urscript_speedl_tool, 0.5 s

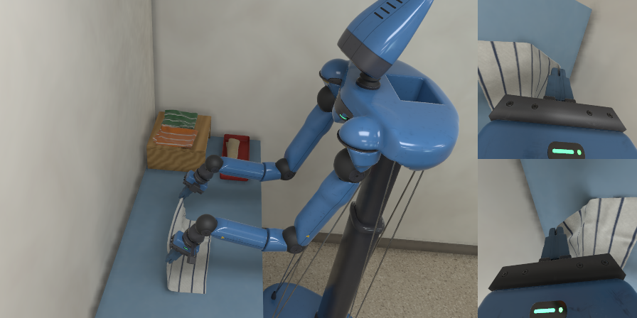R -137 1233 1395, -56 83 1, 83 56 -2, 2. L -147 1234 1047, -56 83 2, -83 -56 3, 2. Base. Camera 2245, 5 59 81, 100 -9 0

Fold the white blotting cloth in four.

speedl(in_tool([0.002, -0.018, 0.103, -0.04, 0.00, 0.00]), a=5) # right
rq_move(255) # right
speedl(in_tool([0.000, 0.018, 0.104, 0.06, 0.00, -0.01]), a=5) # left
rq_move(255) # left
set_base([0.000, 0.000, 0.000])
